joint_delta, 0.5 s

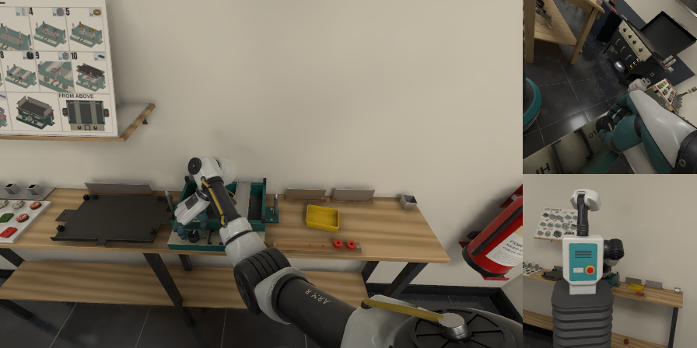R joints 42 -7 67 38 -105 -78, 540 -56 58, -1 8 -100, -7 99 8, 23, tips 18 27 124, 16 69 125, -1 62 123, -10 43 55, -22 42 50. Torso joints 392. Base. Head -28 40. Camera 71 -42 663, 67 -35 -65, -46 -89 0

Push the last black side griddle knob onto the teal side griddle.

R492500480494514488484t504546475i504472490m506482491r500500500l500500500 T499 B500500500
